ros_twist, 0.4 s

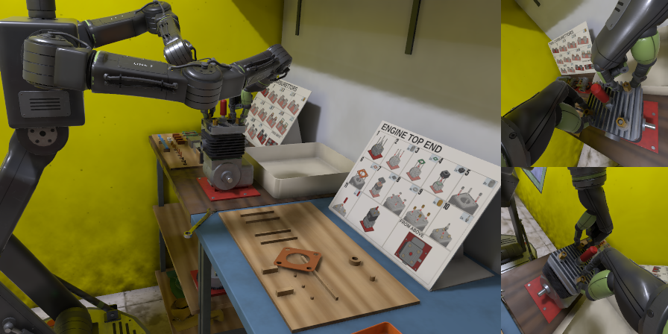R 532 -31 240, -7 5 -100, -43 90 7, 4, tips 15 33 124, 16 60 126, 6 45 63, -10 42 56, -22 42 51. L 459 40 241, 9 1 -100, -74 -67 -7, 5, tips 16 -33 125, 16 -60 126, 6 -45 63, -10 -42 56, -22 -42 51. Base. Camera 113 -1225 559, 34 87 -35, 94 -35 4

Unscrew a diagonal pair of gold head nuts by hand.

right_twist: {linear: {x: -0.002, y: -0.004, z: 0.000}, angular: {x: 0.00, y: 0.01, z: -1.57}}
right_gripper: {position: 0.008}
right_thumb: {thumb_x: 0.000, thumb_y: -0.003, thumb_z: 0.000}
right_index: {index_x: -0.001, index_y: 0.004, index_z: 0.000}
right_middle: {middle_x: 0.000, middle_y: -0.001, middle_z: 0.011}
right_ring: {ring_x: 0.000, ring_y: -0.004, ring_z: 0.010}
right_little: {little_x: 0.000, little_y: -0.002, little_z: 0.007}
left_twist: {linear: {x: -0.001, y: -0.001, z: -0.002}, angular: {x: 0.01, y: 0.01, z: -1.58}}
left_gripper: {position: 0.009}
left_thumb: {thumb_x: 0.000, thumb_y: 0.002, thumb_z: 0.000}
left_index: {index_x: -0.001, index_y: -0.004, index_z: 0.000}
left_middle: {middle_x: 0.000, middle_y: 0.005, middle_z: 0.014}
left_ring: {ring_x: 0.001, ring_y: 0.004, ring_z: 0.011}
left_little: {little_x: 0.000, little_y: 0.005, little_z: 0.010}
cmd_vel: {linear: {x: 0.000, y: 0.000}, angular: {z: 0.000}}
